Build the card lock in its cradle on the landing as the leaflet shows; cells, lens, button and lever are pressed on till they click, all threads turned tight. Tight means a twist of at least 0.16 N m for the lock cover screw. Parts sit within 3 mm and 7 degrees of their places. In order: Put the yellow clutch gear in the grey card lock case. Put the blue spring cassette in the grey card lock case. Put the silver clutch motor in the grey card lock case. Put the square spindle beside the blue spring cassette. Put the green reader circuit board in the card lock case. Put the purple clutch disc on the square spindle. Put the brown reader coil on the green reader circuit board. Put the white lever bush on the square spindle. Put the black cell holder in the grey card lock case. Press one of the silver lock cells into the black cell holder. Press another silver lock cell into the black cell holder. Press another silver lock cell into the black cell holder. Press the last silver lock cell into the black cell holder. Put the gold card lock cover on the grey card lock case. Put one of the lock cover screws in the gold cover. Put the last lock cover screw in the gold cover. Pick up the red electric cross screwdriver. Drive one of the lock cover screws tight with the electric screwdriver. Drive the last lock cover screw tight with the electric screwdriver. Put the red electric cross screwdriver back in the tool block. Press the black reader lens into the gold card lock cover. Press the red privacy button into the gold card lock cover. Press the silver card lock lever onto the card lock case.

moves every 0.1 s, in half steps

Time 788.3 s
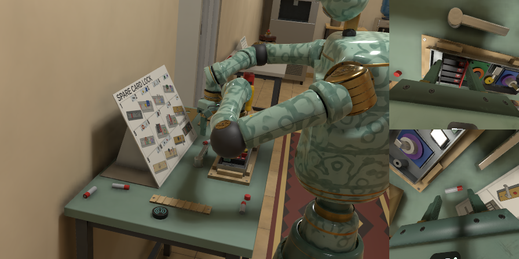C522 R528643597500600500433500426062e574578652 L542644550500600501525500597057e531598478

hold
L499504498
L499508498
L500510500
L500510500
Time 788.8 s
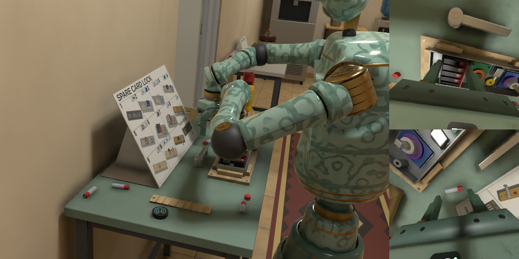C522 R528643597500600500433500426062e574578652 L542646550500600501525499597057e532599478

L499508498
L499508498
L500506500
hold
L502502499
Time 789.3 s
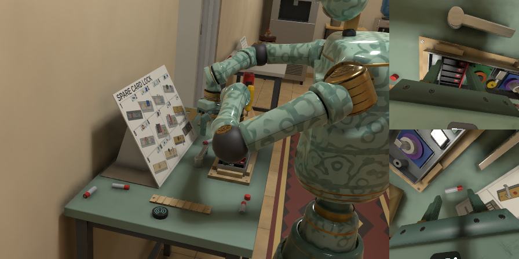C522 R528643597500600500433500426062e574578652 L542647550500600500525500597057e533601478

hold
L502502499
L500502500
L500504500
L500504500
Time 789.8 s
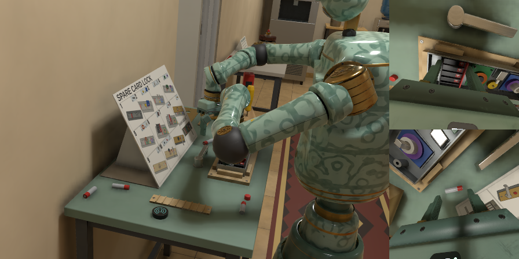C522 R528643597500600500433500426062e574578652 L542648550500600500525499597057e533601477

hold
hold
Re496486499
Re491464497
Re487448494
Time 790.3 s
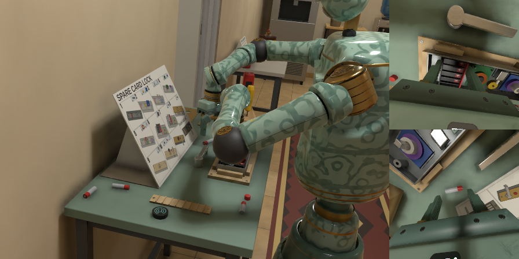C522 R528643597500600500433500426062e573574652 L542648550500600500525500597057e533601478

Re489444493
Re488446489
R498498501e490454489
Re496476493
hold
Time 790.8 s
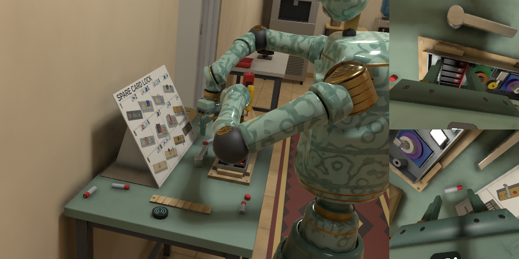C522 R528643597500600500433500426062e570562650 L542648550500600500525500597057e533601478

hold
hold
L500500500
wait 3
L500500500500500500510
L500500500500500500506
